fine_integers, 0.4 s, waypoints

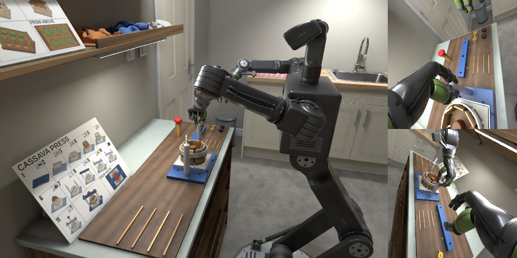R 393 -331 242, 16 22 -96, 55 79 27, 40, tips 15 19 124, 24 75 126, 6 74 126, -10 41 66, -21 39 59. L 462 -111 174, 0 1 -100, -57 82 1, 16, tips 15 -27 124, 24 -56 125, 5 -60 125, -10 -43 56, -22 -42 51. Base. Camera 161 1078 699, 25 -88 -40, -96 -27 0
39250,-33128,24231,9127,28839,3964,4016,1532,1938,12446,2390,7461,12563,603,7448,12558,-976,4062,6629,-2142,3941,5928,46232,-11072,17375,-9319,29957,210,1605,1478,-2693,12407,2433,-5621,12531,534,-5975,12518,-1014,-4321,5578,-2192,-4176,5084,0,0,0

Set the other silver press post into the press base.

40709,-28526,24600,2790,30357,3478,3715,1526,1954,12446,2390,7212,12513,603,7251,12508,-976,3962,6629,-2118,3938,5862,46300,-10958,17858,-9241,30022,165,2312,1482,-2233,12406,2429,-6101,12568,536,-6449,12540,-1027,-4349,5565,-2152,-4176,5078,3,-6,0
